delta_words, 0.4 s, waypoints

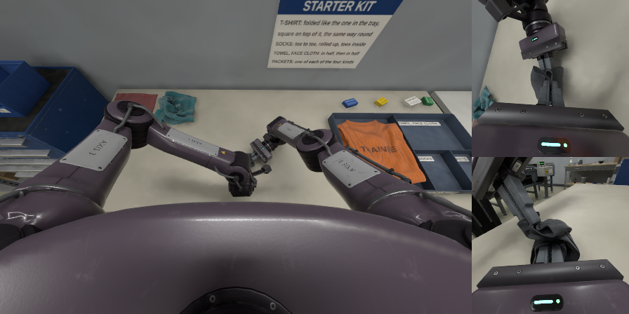R 43 681 311, -80 32 -52, -55 -3 83, 5. L 48 632 277, 15 74 65, 34 58 -74, 4. Base. Head 0 63. Camera 713, 0 89 45, 100 0 0

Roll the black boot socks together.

R right 0 tipaway 0 close 5 L right 3 down 8 near 6 tipaway 2 tipleft 1 close 4 B500500500 E500500
